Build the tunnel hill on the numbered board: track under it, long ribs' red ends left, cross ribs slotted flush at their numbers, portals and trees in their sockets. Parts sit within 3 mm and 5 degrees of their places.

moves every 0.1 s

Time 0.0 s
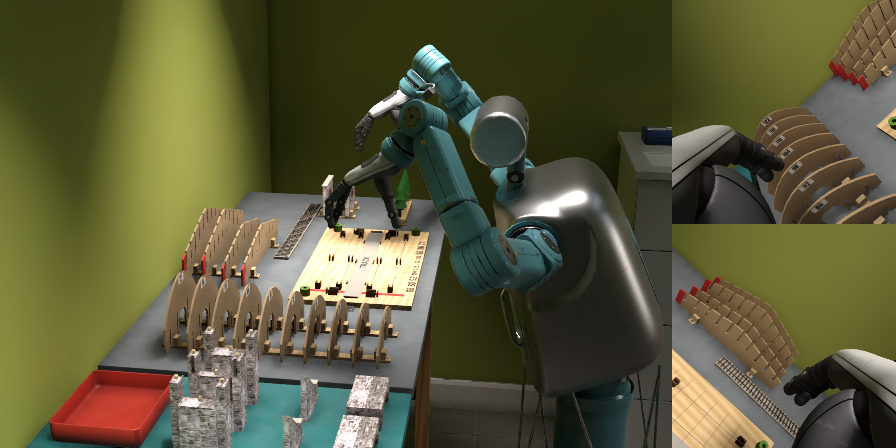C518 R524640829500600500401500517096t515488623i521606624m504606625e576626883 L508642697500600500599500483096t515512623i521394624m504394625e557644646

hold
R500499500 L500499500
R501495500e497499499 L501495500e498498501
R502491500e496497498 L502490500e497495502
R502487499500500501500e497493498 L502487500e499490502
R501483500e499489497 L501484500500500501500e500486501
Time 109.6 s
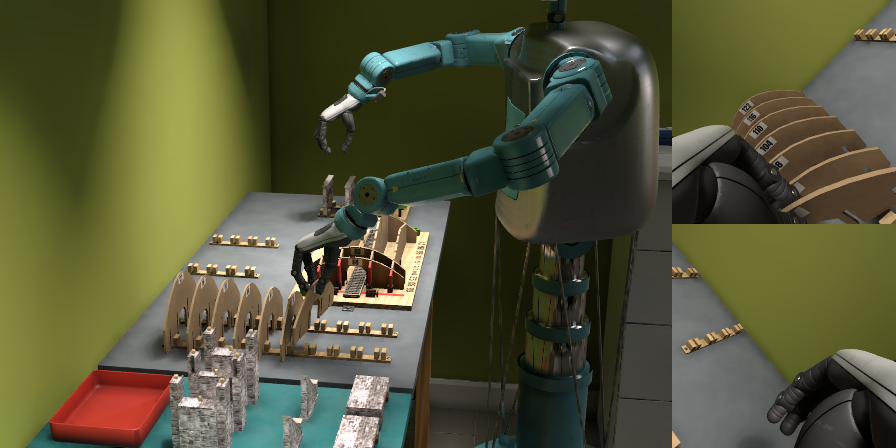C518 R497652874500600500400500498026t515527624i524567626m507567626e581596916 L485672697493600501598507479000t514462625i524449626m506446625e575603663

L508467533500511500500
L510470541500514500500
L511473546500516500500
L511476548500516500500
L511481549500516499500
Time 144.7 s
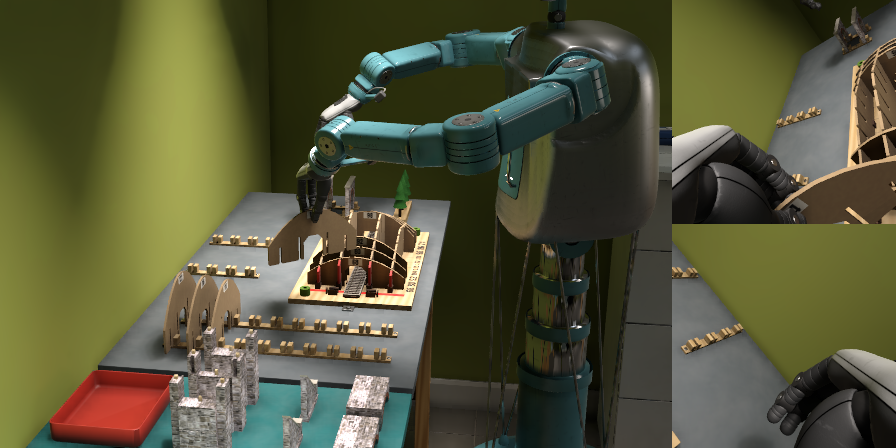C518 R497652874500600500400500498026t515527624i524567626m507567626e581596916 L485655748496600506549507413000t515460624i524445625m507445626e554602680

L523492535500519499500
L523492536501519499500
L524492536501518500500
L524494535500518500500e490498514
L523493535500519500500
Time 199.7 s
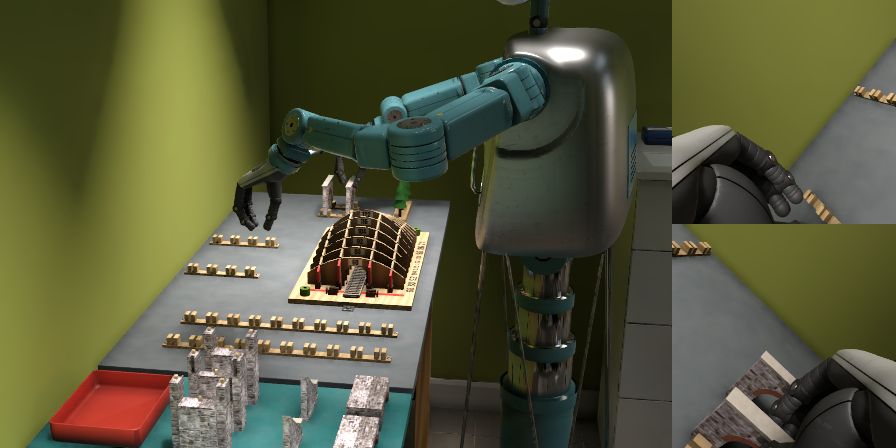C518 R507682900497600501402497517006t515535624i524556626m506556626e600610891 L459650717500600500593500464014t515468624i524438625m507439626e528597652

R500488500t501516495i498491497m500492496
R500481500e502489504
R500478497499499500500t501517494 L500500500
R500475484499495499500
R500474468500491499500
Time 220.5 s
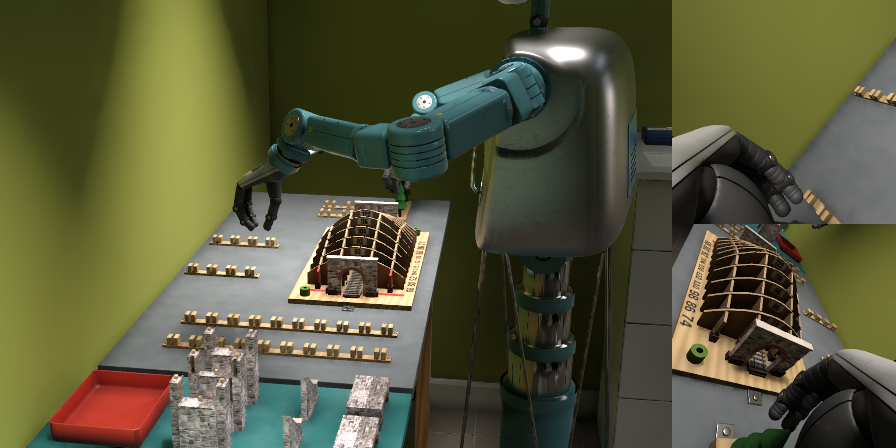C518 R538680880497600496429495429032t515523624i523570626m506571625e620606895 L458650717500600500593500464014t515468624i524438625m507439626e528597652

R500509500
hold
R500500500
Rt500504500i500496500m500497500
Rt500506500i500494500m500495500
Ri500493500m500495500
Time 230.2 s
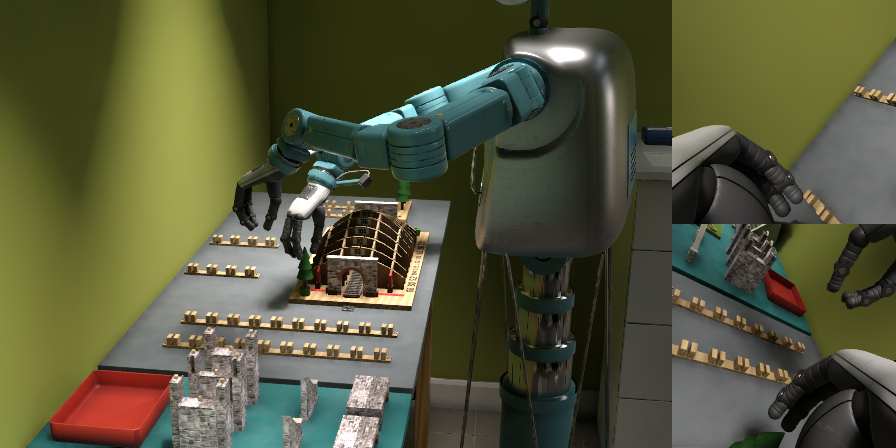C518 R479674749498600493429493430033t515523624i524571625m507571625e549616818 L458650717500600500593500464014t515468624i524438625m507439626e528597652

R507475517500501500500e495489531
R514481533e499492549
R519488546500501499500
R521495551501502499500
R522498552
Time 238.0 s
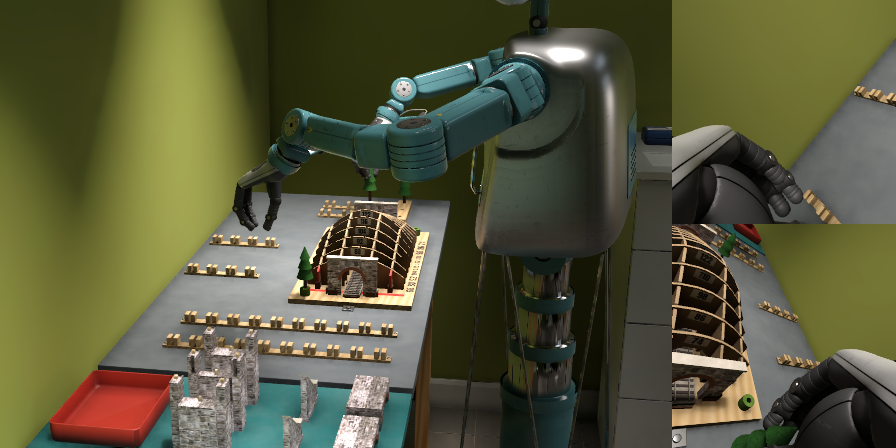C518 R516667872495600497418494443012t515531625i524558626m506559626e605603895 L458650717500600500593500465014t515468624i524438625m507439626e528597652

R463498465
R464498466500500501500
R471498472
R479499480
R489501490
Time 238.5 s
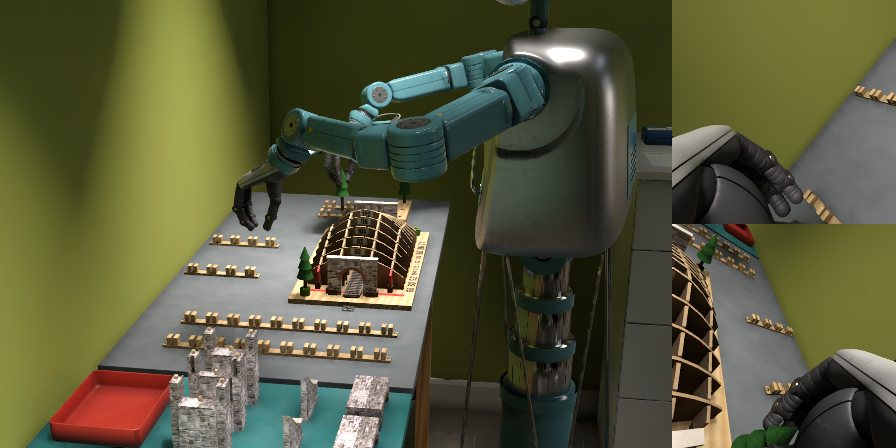C518 R499666856494600496418493443012t515531625i524558626m506559626e588605889 L458650717500600500593500465014t515468624i524438625m507439626e528597652

R496504497
R500504500
R500502500500500501500
R500501500
Re500496501
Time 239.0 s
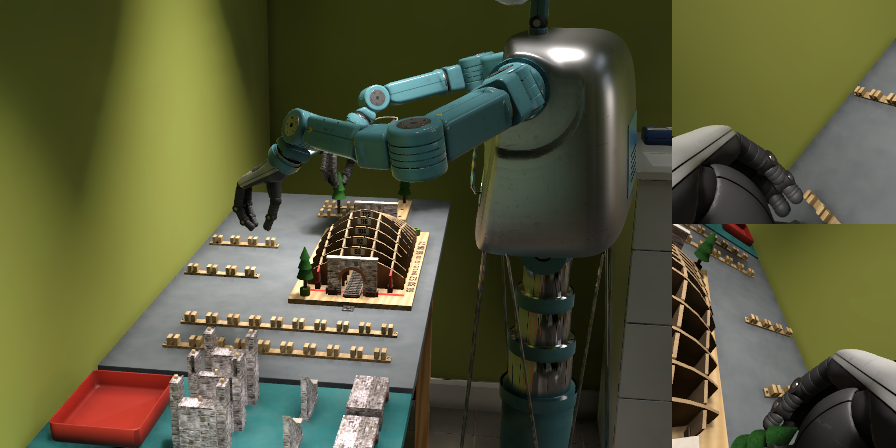C518 R498668855494600496418493443012t515531625i524558626m506559626e588606888 L458650717500600500593500464014t515468624i524438625m507439626e528597652

hold
hold
hold
R499502499502500500500
R498506498503500500500
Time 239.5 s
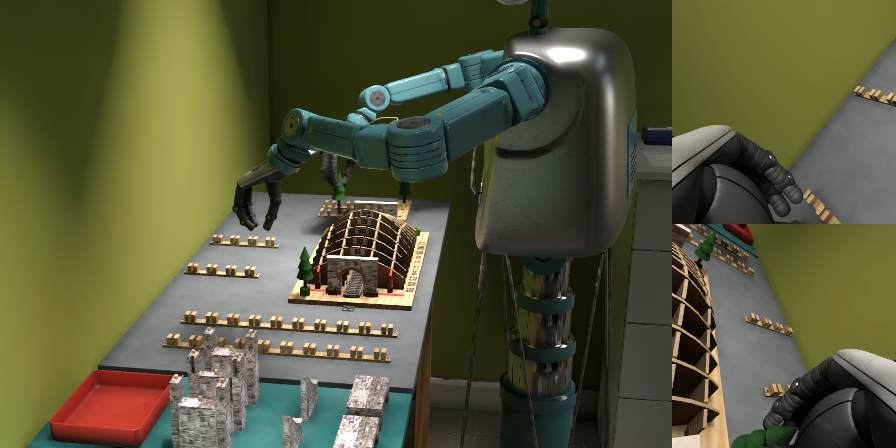C518 R498668855494600497418493443012t515531625i524558626m506559626e587605888 L458650717500600500593500464014t515468624i524438625m507439626e528597652

R498511498
R499516499
R500515500
R500511500
R500507500501501500500
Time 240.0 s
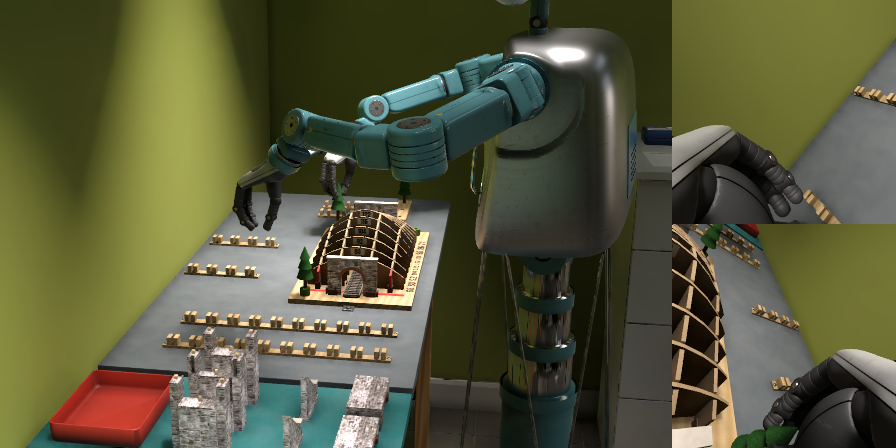C518 R498674855494600499418494442012t515531625i524558626m506559626e586608887 L458650717500600500593500464014t515468624i524438625m507439626e528597652

R500506500
R500504500t500509497m500494497
hold
hold
hold
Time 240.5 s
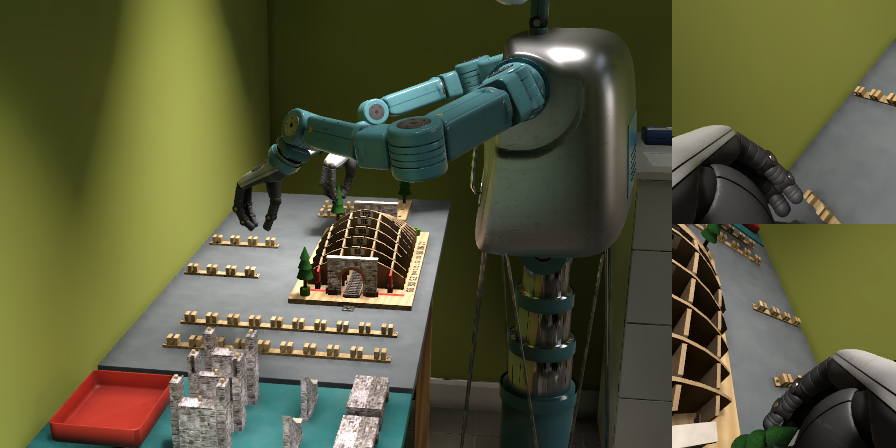C518 R497676855494600500418495443012t515531625i524558626m507559626e585609886 L458650717500600500593500464014t515468624i524438625m507439626e528597652

R500503500
R500507500
R500508500
R500507500
hold
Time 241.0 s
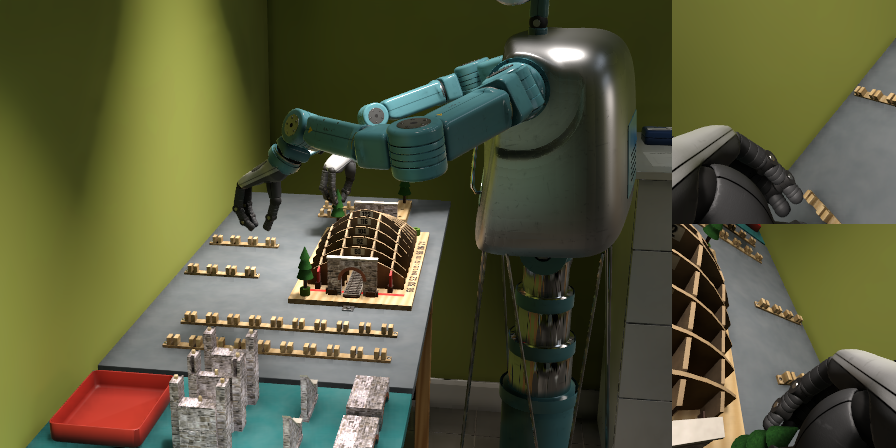C518 R497679855494600500418495443012t515531625i523558626m507559626e585610886 L458650717500600500593500464014t515468624i524438625m507439626e528597652

R501502500
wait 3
Rt500505499i500498499m500497499
Rt501500500i500500501m500499500
Rt500499500i500501500m500501500
Rt500498500i500502500m500502500
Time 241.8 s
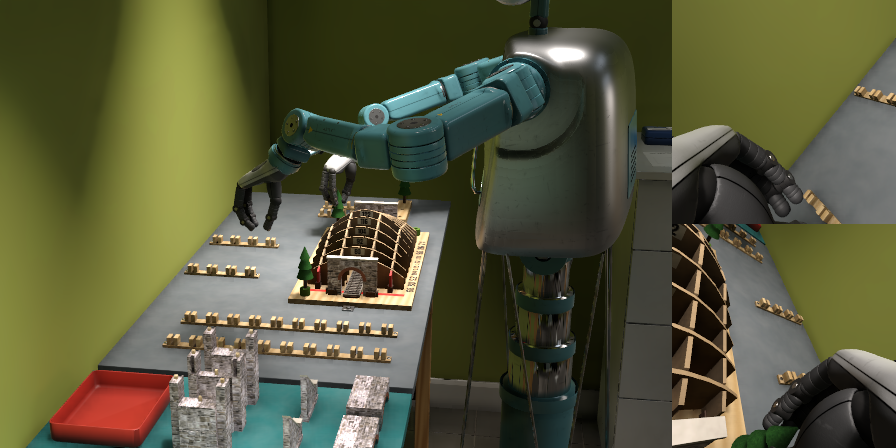C518 R498679855494600500418495443015t515529625i524559626m507559626e585610886 L458650717500600500593500464014t515468624i524438625m507439626e528597652

Rt500498500i500502499m500503500
Rt500497500i500503500m500504500
Rt500492500i500511500m500510500
hold
Rt501497500
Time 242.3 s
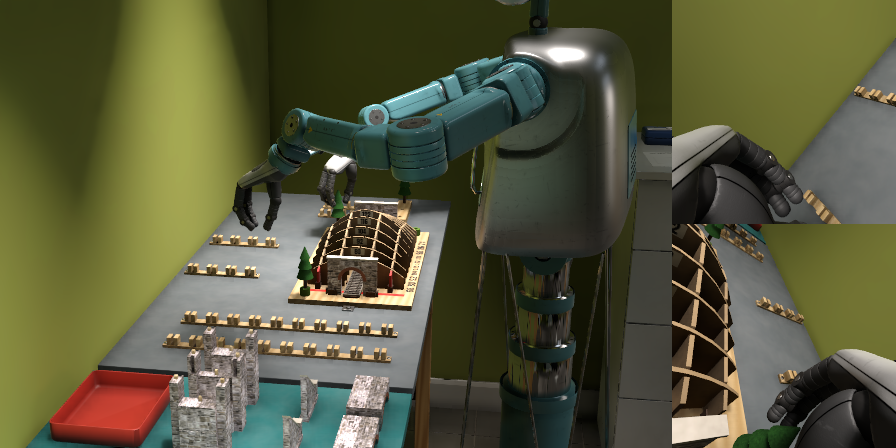C518 R498680855494600500418495443032t514522625i524569626m507569626e585611886 L458650717500600500593500464014t515468624i524438625m507439626e528597652

hold
hold
hold
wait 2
R500492500
R500484500m499500499
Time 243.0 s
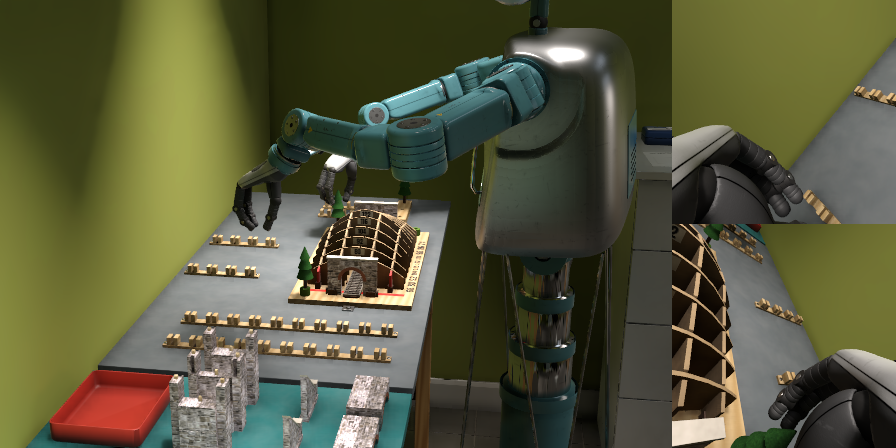C518 R498677855494600500418495443033t515523625i524571626m507570626e585610886 L458650717500600500593500464014t515468624i524438625m507439626e528597652

R499476500
R501472502500499500500
R512476514499496499500
R523483528499492499500
R531493537499490499500e527493513
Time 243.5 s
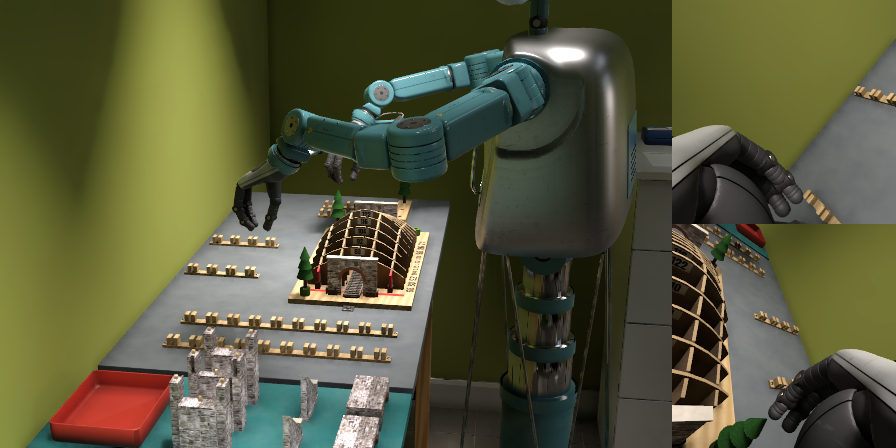C518 R504666862494600499423495437033t515523625i524571626m506570625e591605890 L458650717500600500593500464014t515468624i524438625m507439626e528597652

R534499542499489499500
R535502543500488499500
R535503543500488500500
R535503543499488499500
R535503543499488499500
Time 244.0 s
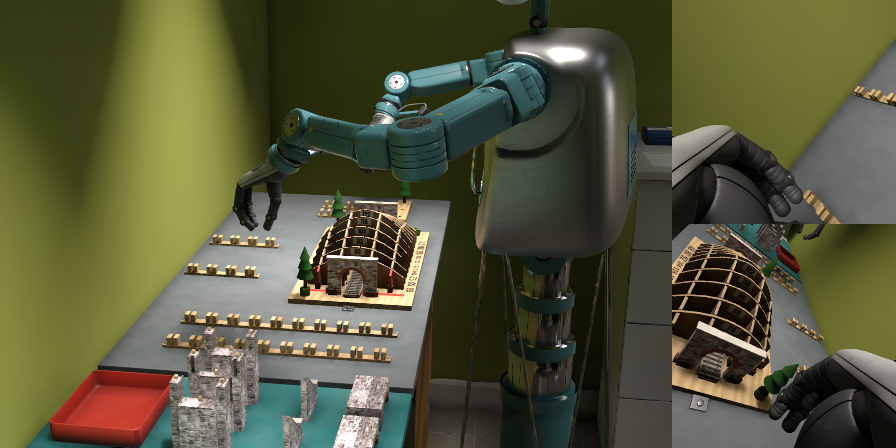C518 R523667885496600496438494422033t515523625i524571626m506570625e605604894 L459650717500600500593500464014t515468624i524438625m507439626e528597652

R535503543500488499500
R535503543500488499500e507496501
R535504543500488499500
R532506540500489499500
R524515528500492499500
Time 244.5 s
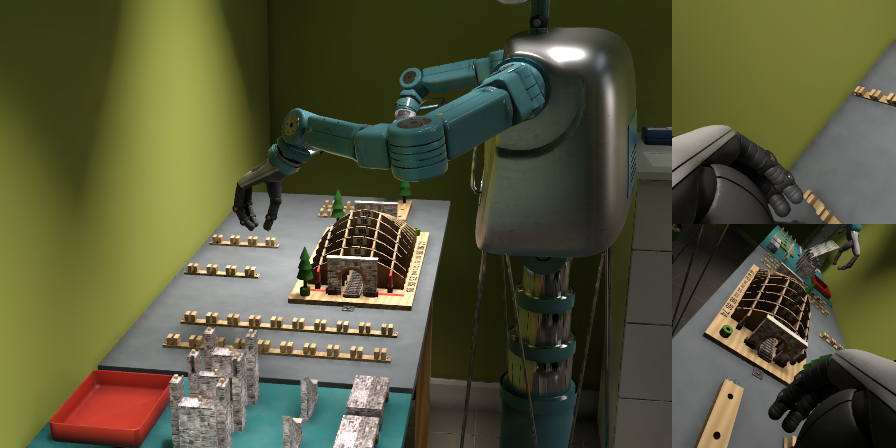C518 R542669906497600495455494411033t515523625i524571626m506570625e607604895 L458650717500600500593500464014t515468624i524438625m507439626e528597652

R513520516501495499500
R505514507
hold
R500501500
hold
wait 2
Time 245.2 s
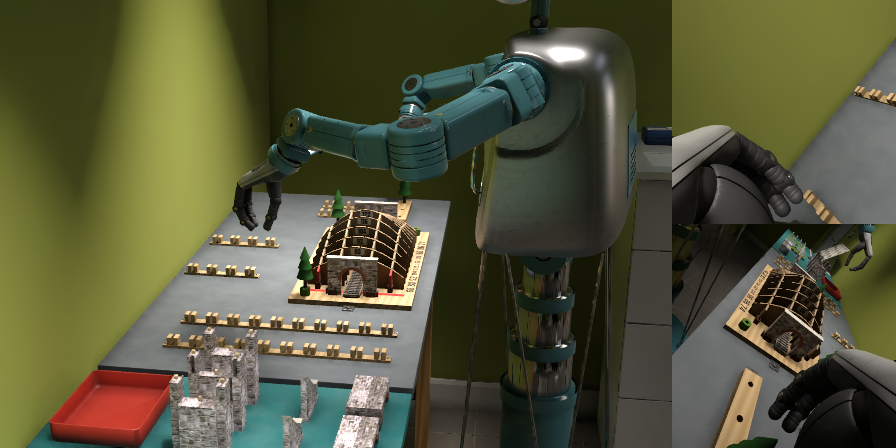C518 R544674909498600496458495410033t515523625i524571626m506570625e604606894 L458650717500600500593500464014t515468624i524438625m507439626e528597652

R499507500
R499514501
R499517501
R499515501
R500509500
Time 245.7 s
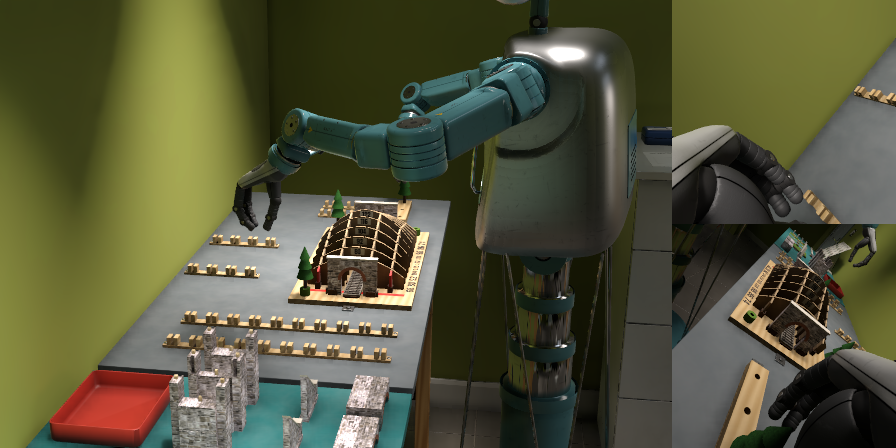C518 R544680909498600495458495410033t515523625i524571626m506570625e600610892 L458650717500600500593500464014t515468624i524438625m507439626e528597652

hold
hold
R500500500t500504499i500495499m500498500
Rt500506499i500493499m500496500
Rt500506500i500494500
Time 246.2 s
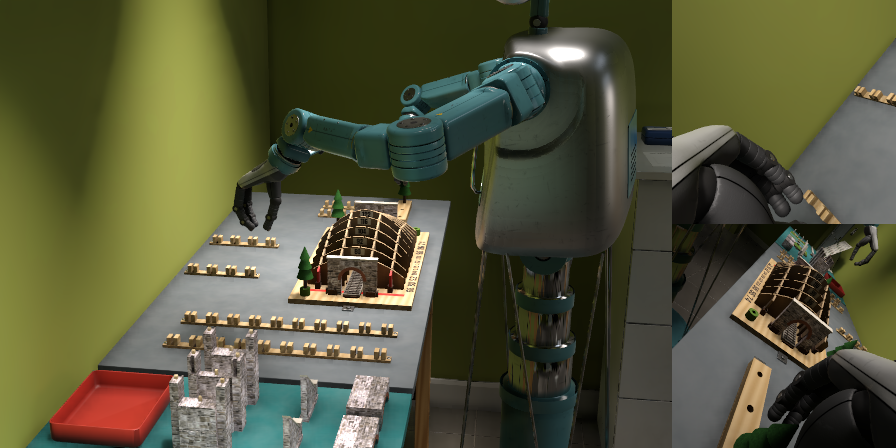C518 R544681909498600496458495410027t515526624i524567625m506569625e600610892 L458650717500600500593500464014t515468624i524438625m507439626e528597652

Ri500496500m500496500
Rt500503500i500496500m500496500
Rt500504500i500495500m500496500
Rt500505500i500495500m500496500
Ri500495500m500496500
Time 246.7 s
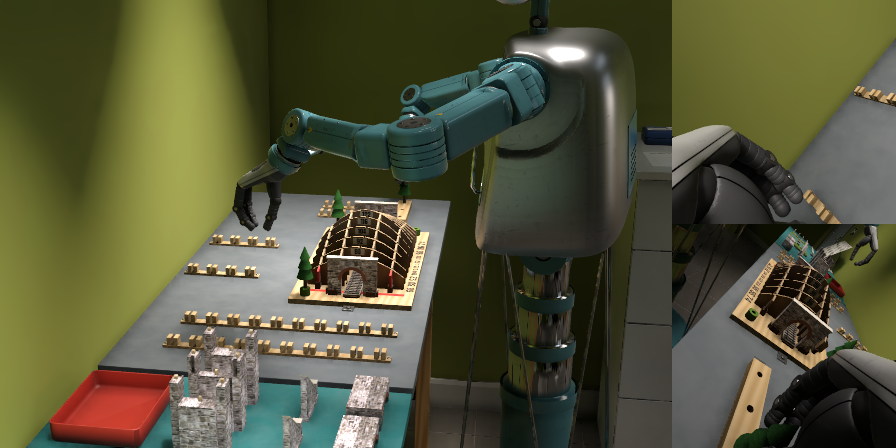C518 R544681909498600496458495410015t515531625i524560626m506563625e600610892 L458650717500600500593500464014t515468624i524438625m507439626e528597652

Rt500499500i500499500m500496500
Rm500496500
Rt500505499i499497499m500500499
Rt500510498i499496499m500500499
Rt500508498i499497499m500501499
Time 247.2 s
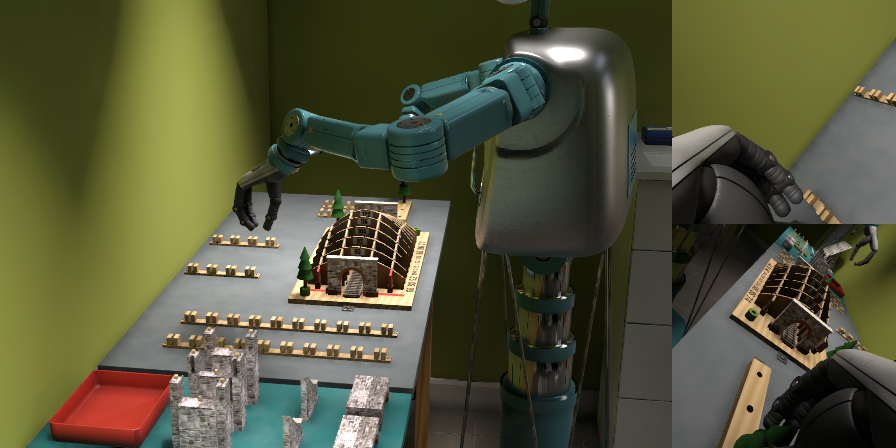C518 R544681909498600496458495410013t515532625i524559626m506561625e600610892 L458650717500600500593500464014t515468624i524438625m507439626e528597652

Rm500499500
Rt501505499i499496499m500498499
Rm500497499
hold
hold
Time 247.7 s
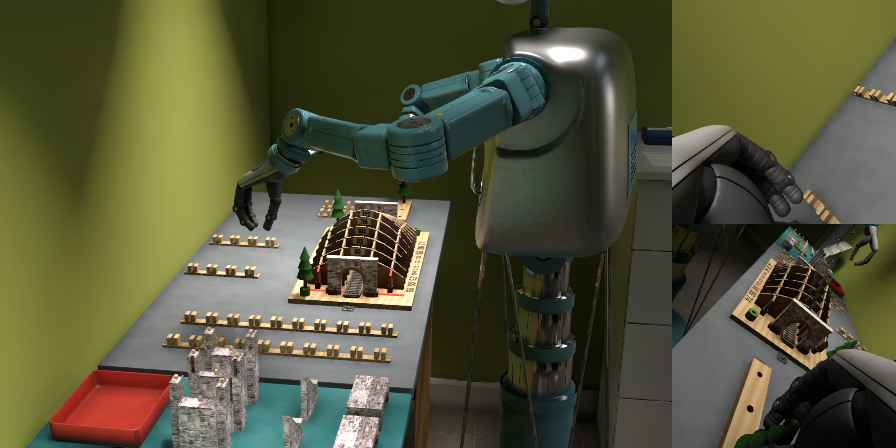C518 R544681909498600496458495410013t515532625i524559626m506561625e600610892 L458650717500600500593500464014t515468624i524438625m507439626e528597652

R500494500t502506498
R500486500
R500479500
R500475497
R501476483499500500500e521484509
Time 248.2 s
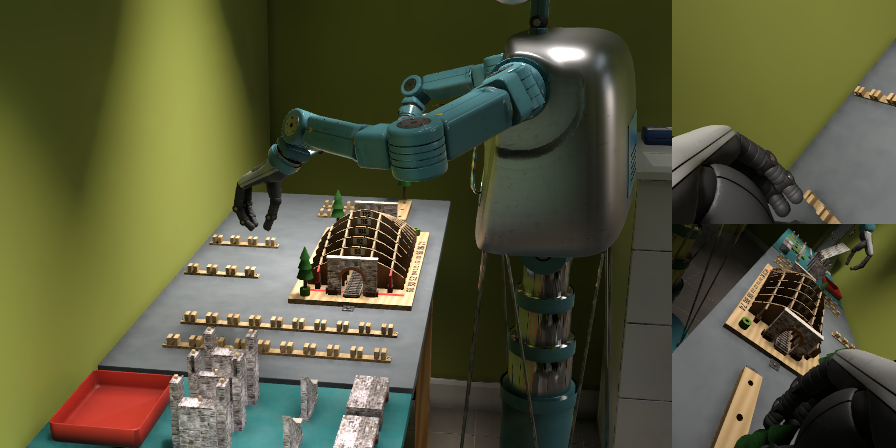C518 R544673909498600496458495410013t515532624i524559626m506561625e604606894 L458650717500600500593500464014t515468624i524438625m507439626e528597652

R502481466
R503489452t501507498i500495498
R504494446
R504497444
R503498443499500501500i499496499
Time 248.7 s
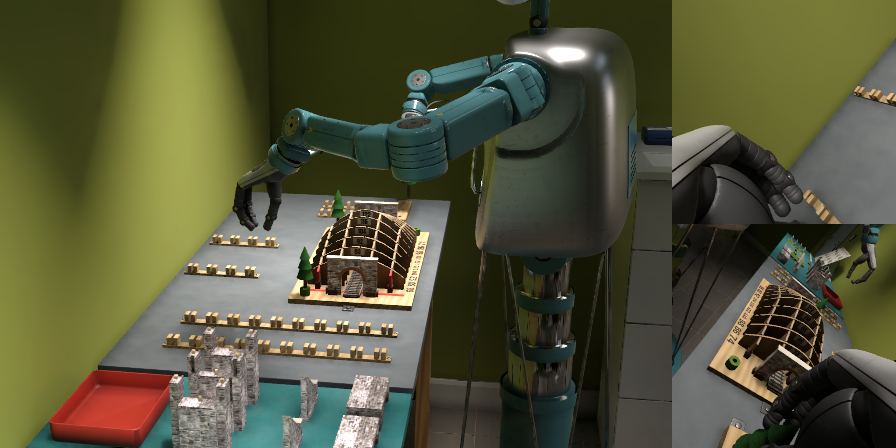C518 R545667885498600496458495410012t515533624i525558625m506561625e619601897 L458650717500600500593500464014t515468624i524438625m507439626e528597652

R503498444
R504498444
R503498445
R503498446e496500500
R503498455e494500500
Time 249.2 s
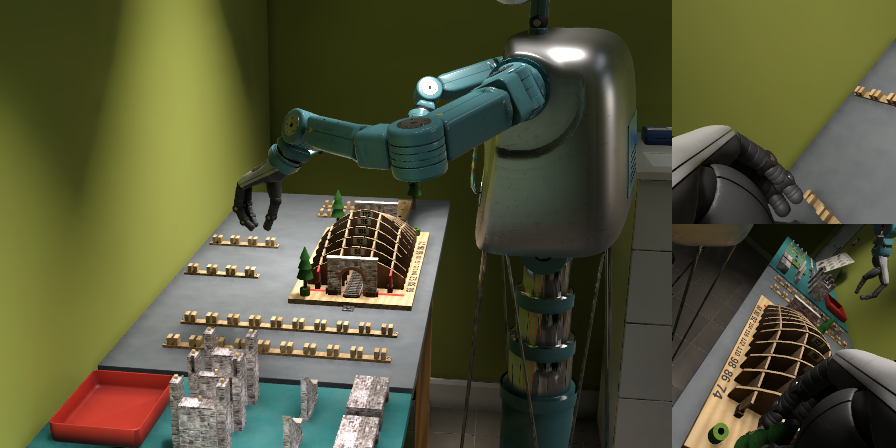C518 R546666855497600496458495410012t515533624i524559626m506561625e621600897 L458650717500600500593500465014t515468624i524438625m507439626e528597652

R502498467499500501500e495501500
R501502483
R500504495
R500504500
hold
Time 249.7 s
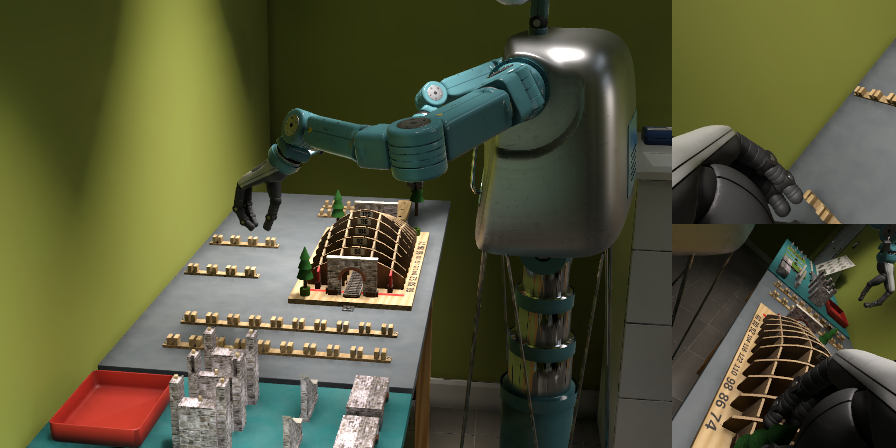C518 R546667847496600495458494410012t515533624i524559626m506561625e619601897 L458650717500600500593500464014t515468624i524438625m507439626e528597652

R500501500
hold
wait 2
R500503500500500499500
R499507501500499498500
R499513501
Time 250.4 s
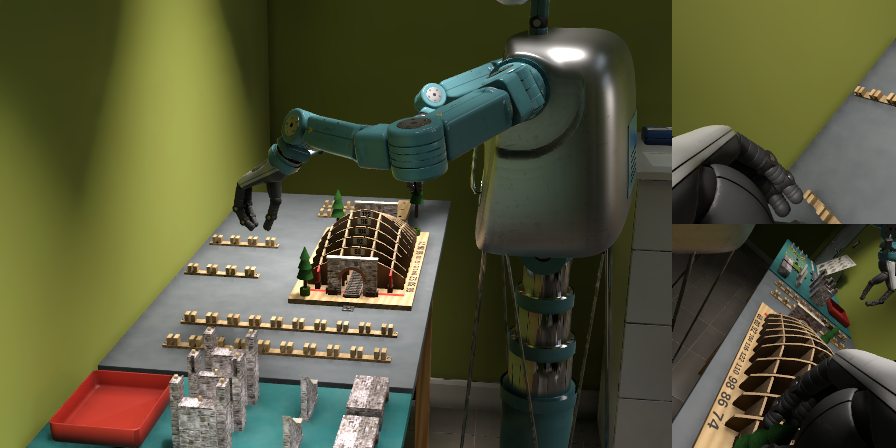C518 R546669847498600495458494409012t515533624i524559626m506561625e618602896 L458650717500600500593500464014t515468624i524438625m507439626e528597652

R500516500
R501514500
R500510500
R500508500
R500506500
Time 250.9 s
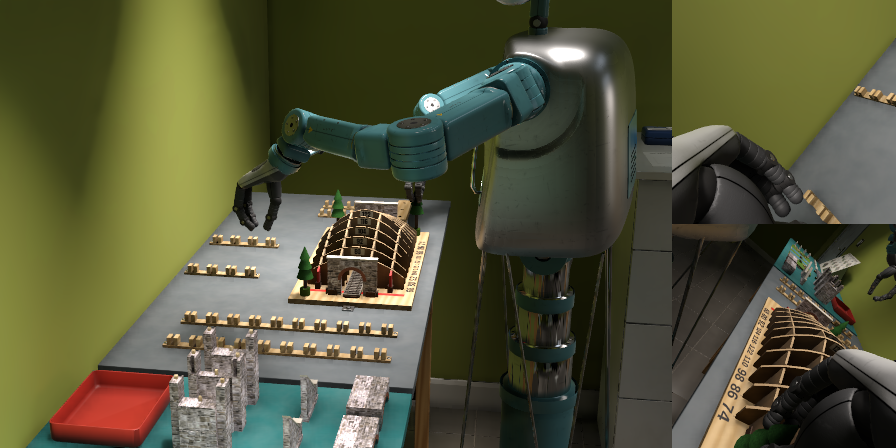C518 R546675847498600495458494409012t515533624i524559626m506561625e617605896 L458650717500600500593500464014t515468624i524438625m507439626e528597652

R500503500
hold
hold
R500503500
R500507500
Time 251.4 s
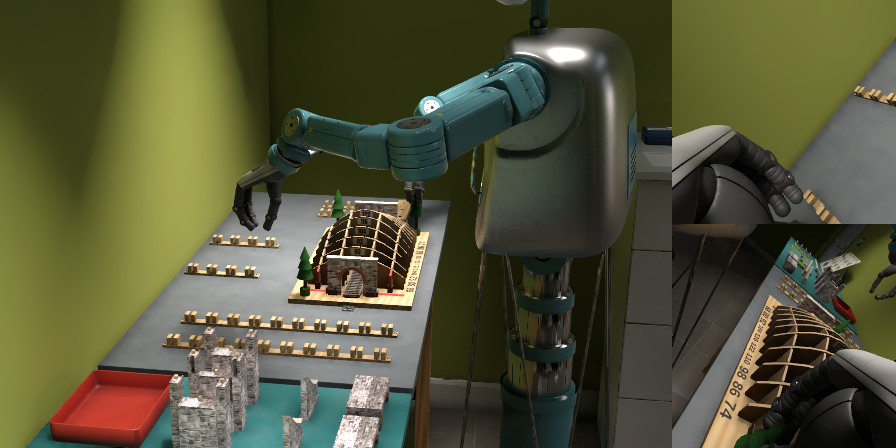C518 R546677847498600495458495409012t515533624i524559626m506561625e617605896 L458650717500600500593500464014t515468624i524438625m507439626e528597652

R500508500
R500507500
R500505500
R500502500
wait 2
Rt501503499i499498499m500498499
Rt500501500i500499500m500499500
Rt500499500i500501500m500501500
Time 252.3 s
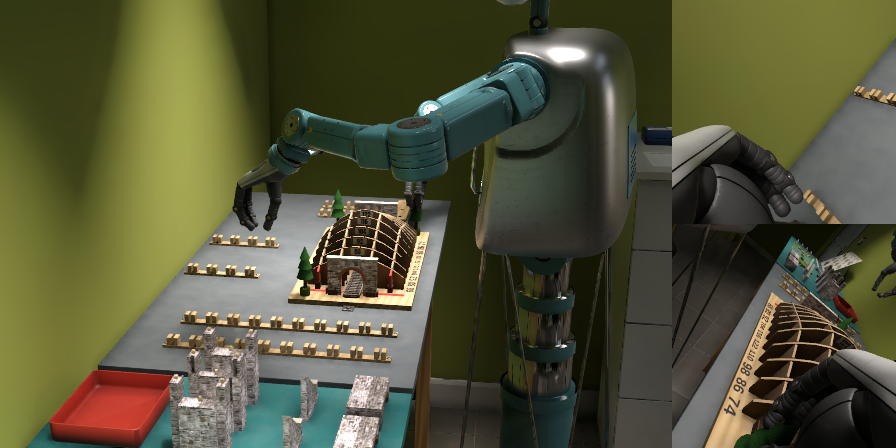C518 R546679847498600495458494409014t515531624i524559626m506562625e616606895 L458650717500600500593500464014t515468624i524438625m507439626e528597652

Rt500498500i500502500m500502500
Rt500498500i500503500m500503500
Rt500497500i500503500m500504500
Rt500492500i500511500m500508500
Rt500494500i500509500m500506500
Rt500495500
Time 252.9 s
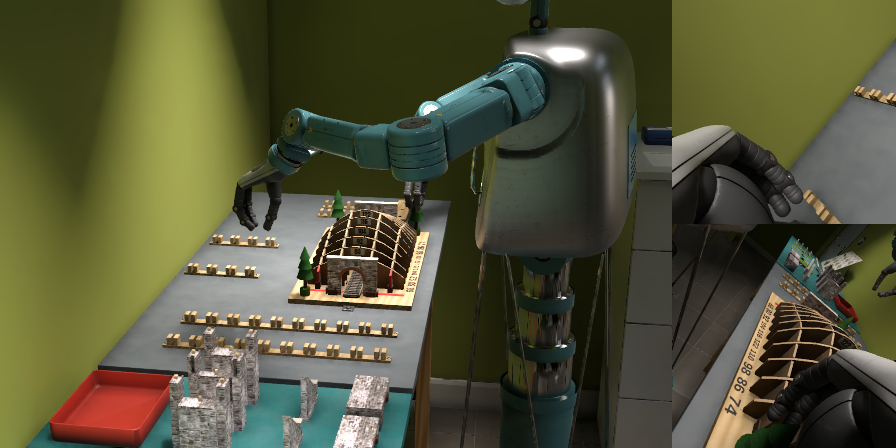C518 R546680847498600495458495409030t515524624i524569626m506569625e616606895 L458650717500600500593500464014t515468624i524438625m507439626e528597652

hold
hold
hold
hold
hold
R500491500
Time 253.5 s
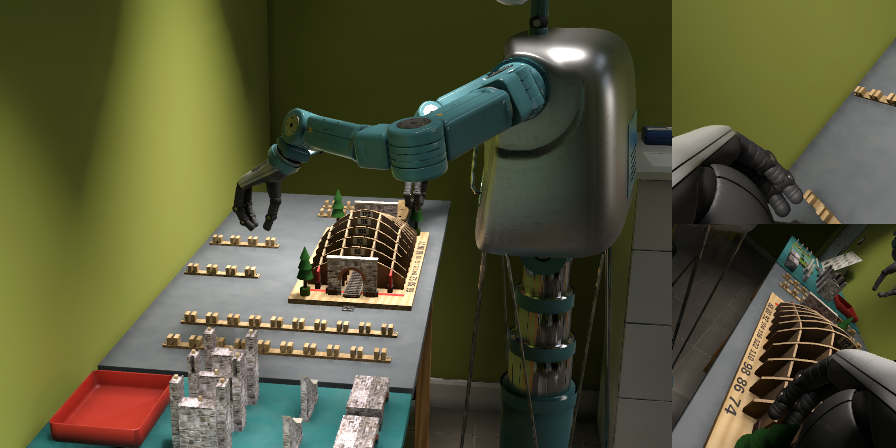C518 R546679847498600495458495409032t515523624i524570626m506570625e616606895 L458650717500600500593500464014t515468624i524438625m507439626e528597652

R500481500
R500473500
R499469501500502500500t500503500i499497500m500498500
R496471507500507499500m500499500
R494477513500513499500t501507499i499496499m500498499
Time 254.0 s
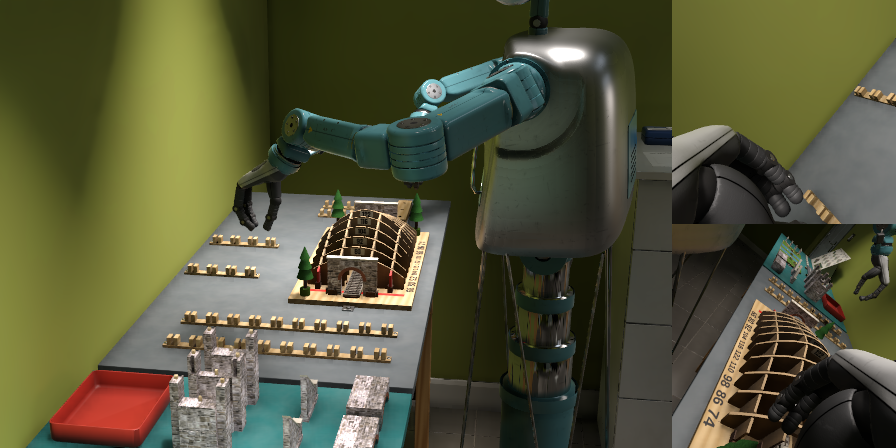C518 R545665849498600495452495412028t515526624i523568626m506569625e619601896 L458650717500600500593500464014t515468624i524438625m507439626e528597652

R491486517500517499500t500501500i500498500m501500500
R490492519500519499500t500504499i500497499m500498500
R490494520500519500500t500498500i500501500m500500501
R490494520500519500500i500501500
R490495519501520499500t500498501
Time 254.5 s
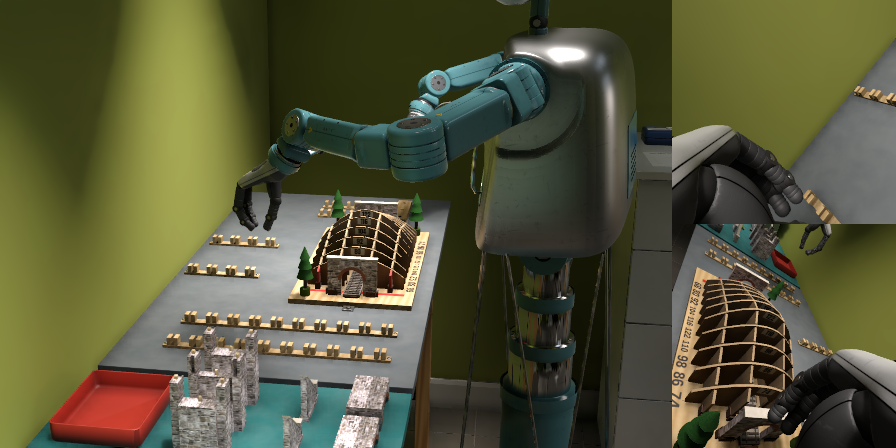C518 R540661859498600496425496434026t515527624i523567625m506568625e624597897 L458650717500600500593500464014t515468624i524438625m507439626e528597652

R490495519501520499500
R490494519501519500500m500499500
R490494520501519500500
R490495520500520500500
R489495520500520499500
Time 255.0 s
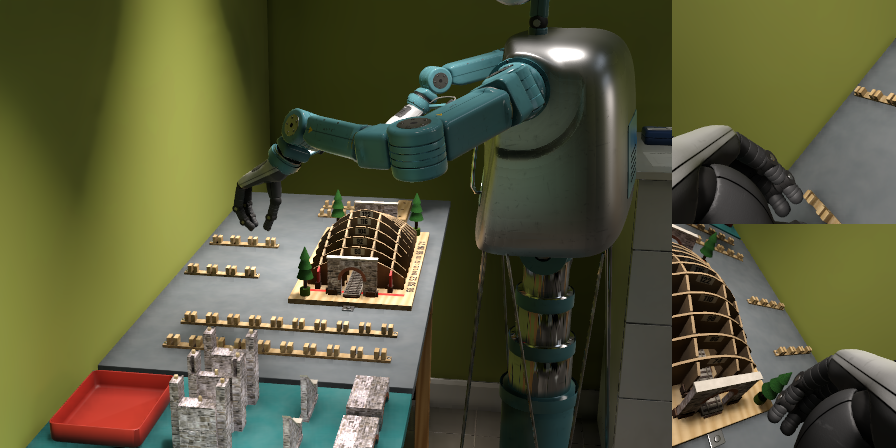C518 R535658869498600497406497465026t515526625i523567625m506567625e626596897 L458650717500600500593500464014t515468624i524438625m507439626e528597652

R490494519501520499500
R490494519501519499500e498495501
R490494519501519500500
R489495520501520500500
R490495519500520499500
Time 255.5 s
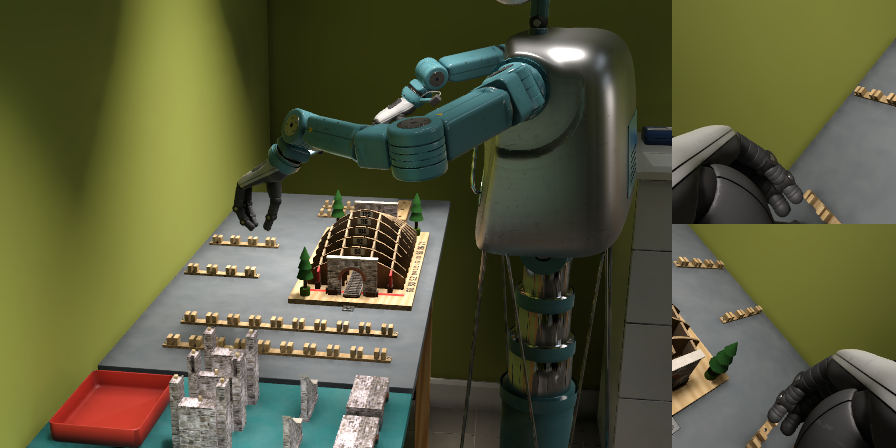C518 R530655880499600499400499501026t515526625i523567625m506567625e624595897 L458650717500600500593500465014t515468624i524438625m507439626e528597652

R490495519500519499500
R490494519501519499500
R490495519501519499500
R491495516501516500500
R494496512501512500500
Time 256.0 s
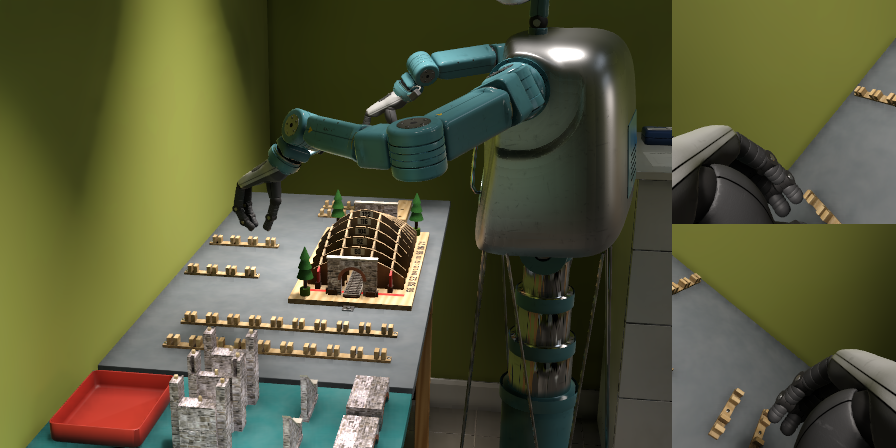C518 R525652890500600500405500533026t515526625i523567625m506567625e620596897 L458650717500600500593500464014t515468624i524438625m507439626e528597652

R497498506
R499500501500502500500
hold
hold
hold
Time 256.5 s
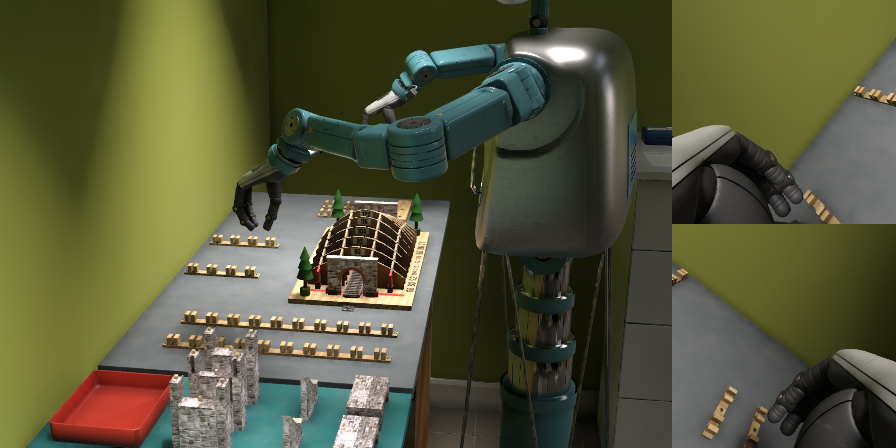C518 R524652890500600500407500536026t515526625i523567625m506567625e619596897 L458650717500600500593500464014t515468624i524438625m507439626e528597652

hold
hold
hold
hold
hold
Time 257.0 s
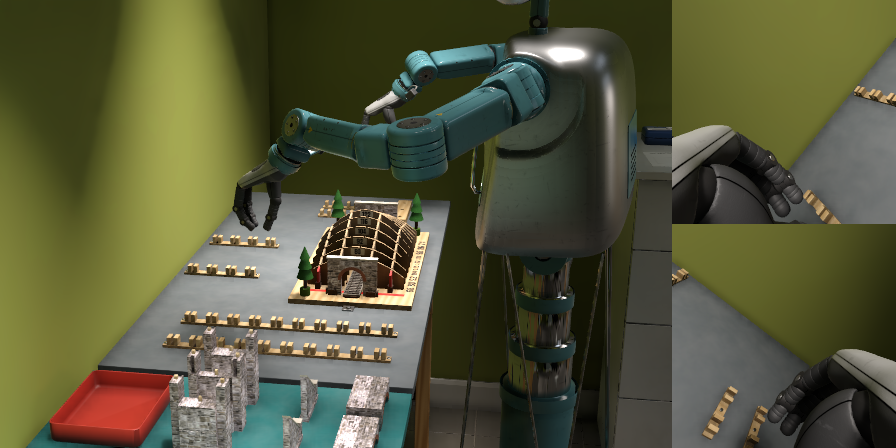C518 R525652890500600500407500536026t515526625i523567625m506567625e619596897 L458650717500600500593500464014t515468624i524438625m507439626e528597652

done
